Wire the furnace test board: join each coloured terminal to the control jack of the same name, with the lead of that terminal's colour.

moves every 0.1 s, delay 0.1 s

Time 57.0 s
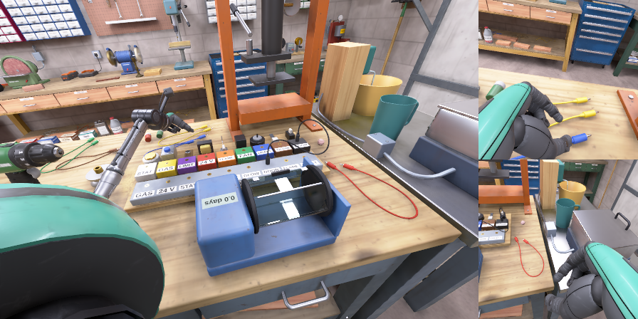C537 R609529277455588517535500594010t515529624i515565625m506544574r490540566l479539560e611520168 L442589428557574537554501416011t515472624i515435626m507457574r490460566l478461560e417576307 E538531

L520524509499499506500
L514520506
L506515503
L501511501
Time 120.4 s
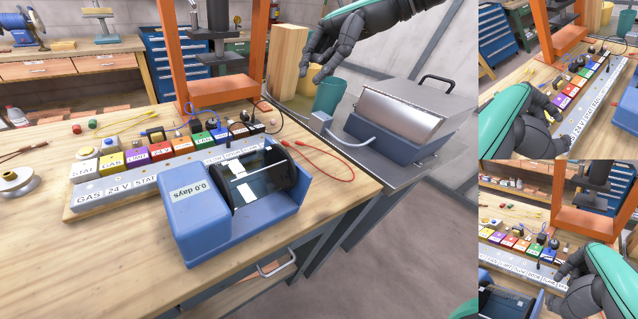C542 R535527342457587477453500588010t515529624i515565625m506544574r490540566l479539560e618518271 L410530306547588495489500401010t515471624i515435625m506457574r490460566l478461560e374544222 E489535

B499507557
B499508565
B499508571
B499509575
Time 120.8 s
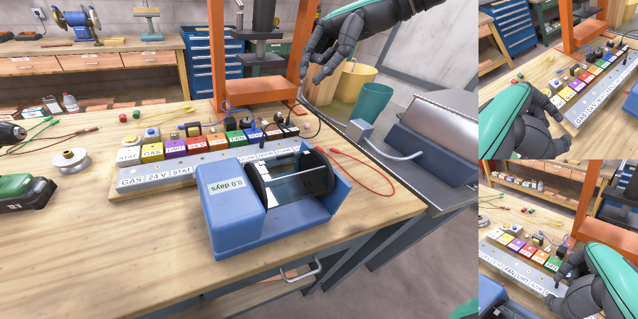C542 R535527342457587477453500588010t515529624i515565625m506544574r490540566l479539560e618518271 L410530306547588495489500401010t515471624i515435625m506457574r490460566l478461560e375544222 E489535

B498509578
B498509578
B498509576
B498509572
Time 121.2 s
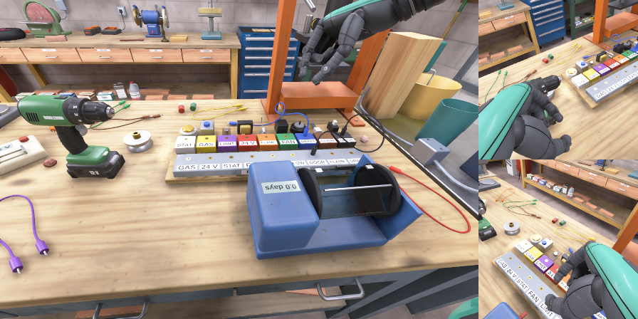C542 R535527342457588477453500588010t515529624i515565625m506544574r490540566l479539560e616518274 L410530306547588495489500401010t515471624i515435625m506457574r490460566l478461560e374544219 E489535

B497508567
B497506560
B498505552
B499505542
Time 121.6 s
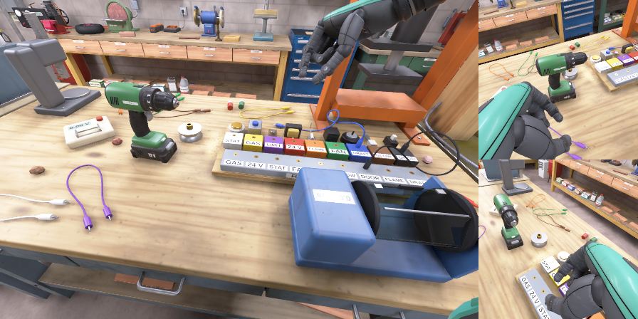C542 R535527342458588477453500588010t515529624i515565625m506544574r490540566l479539560e617518273 L410530306548588495489500401010t515471624i515435625m506457574r490460566l478461560e375544220 E489535

B500504531
B500502520
hold
hold
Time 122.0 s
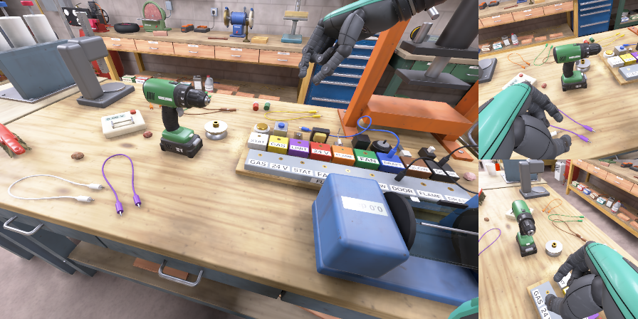C542 R535527342458588477453500588010t515529624i515565625m506544574r490540566l479539560e619518271 L410530306547588495489500401010t515471624i515435625m506457574r490460566l478461560e375544222 E489535

hold
hold
hold
hold
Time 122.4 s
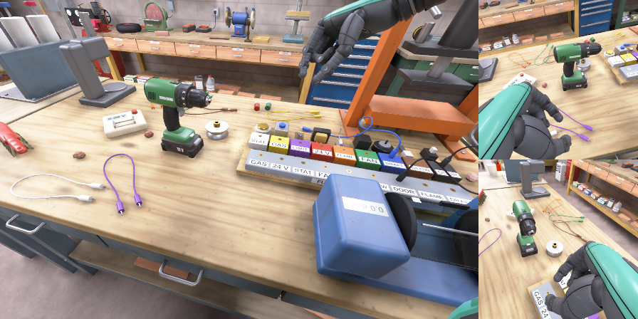C542 R535527342457588477453500588010t515529624i515565625m506544574r490540566l479539560e618518271 L410530306547588495489500401010t515471624i515435625m506457574r490460566l478461560e375544222 E489535

hold
hold
E498500
E483499
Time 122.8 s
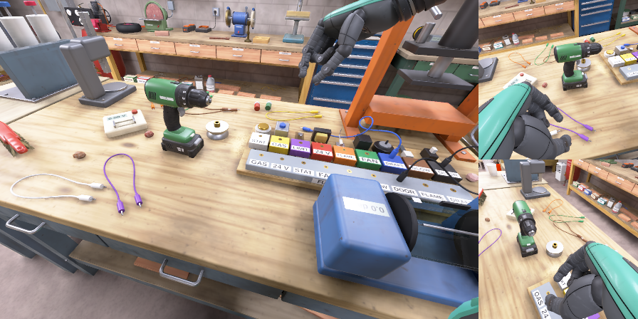C542 R535527342457588477453500588010t515529624i515565625m506544574r490540566l479539560e618518271 L410530306547588495489500401010t515471624i515435625m506457574r490460566l478461560e375544222 E489535

E455497
E420495
E390493
E371491
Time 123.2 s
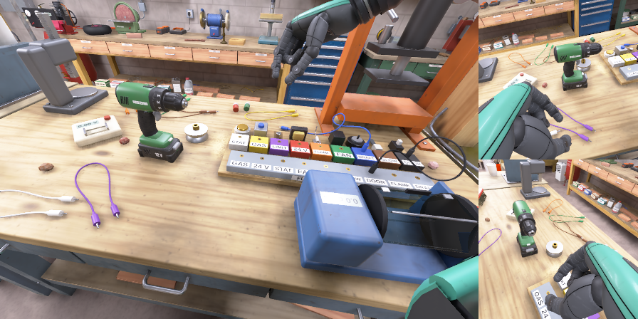C541 R518527346461588471440500580010t515529624i515565625m506544574r490540566l479539560e610518289 L399530291548588502504500400010t515471624i515435625m506457574r490460566l478461560e377545203 E480534

E368491
E381492
E408494
E444496
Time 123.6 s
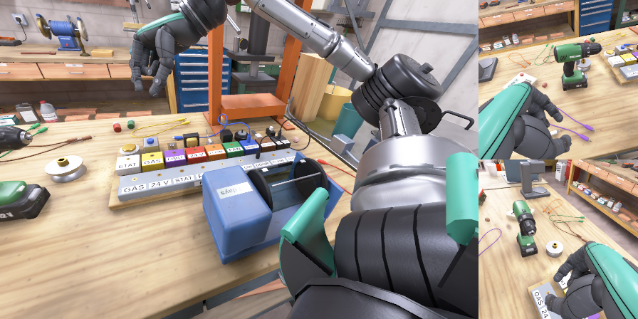C537 R454529337482588455407500537010t515529624i515565625m506544574r490540566l479539560e563520336 L381532229540588526556500417010t515471624i515435625m506457574r490460566l478461560e408546142 E449532

hold
hold
hold
hold
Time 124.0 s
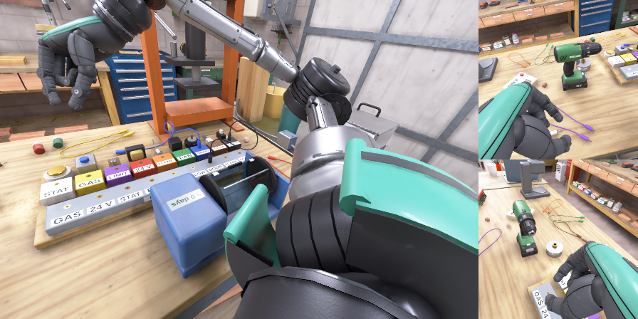C535 R434529325491588452402500519010t515529624i515565625m506544574r490540566l479539560e541520346 L383532205534588534571500429010t515471624i515435625m506457574r490460566l478461560e427547125 E438531

hold
hold
R498505509500504500500
R496512519500508500500
R495519529499513500500
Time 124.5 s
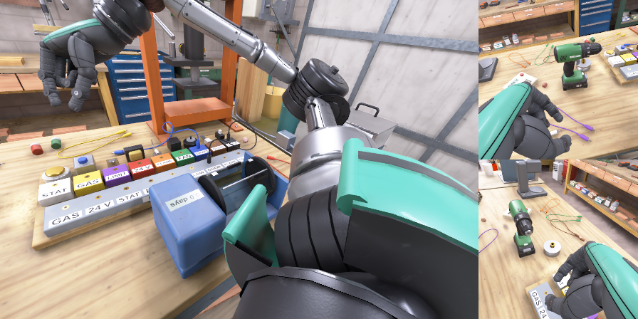C535 R433532329488588453403500524010t515529624i515565625m506544574r490540566l479539560e541521346 L383533205534588534571500429010t515471624i515435625m506457574r490460566l478461560e427547125 E438531

R493523535499516500500
R492525539500518501500
R492526540500518501500
R492526540500518500500
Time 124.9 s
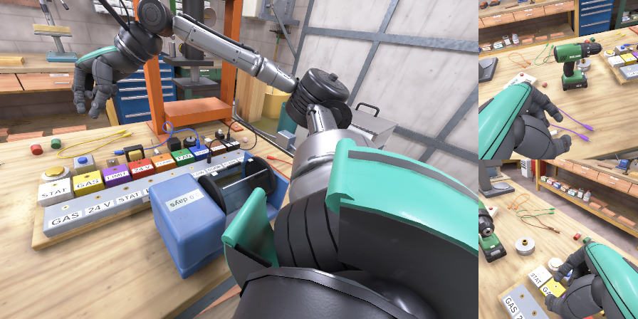C535 R429542345476587456412500548010t515529624i515565625m506544574r490540566l479539560e543525346 L383532205534588534571500429010t515471624i515435625m506457574r490460566l478461560e427547125 E438531

R491526540500518500500
R491526540500519500500
R491526540500519501500
R491526540500518501500e492499501
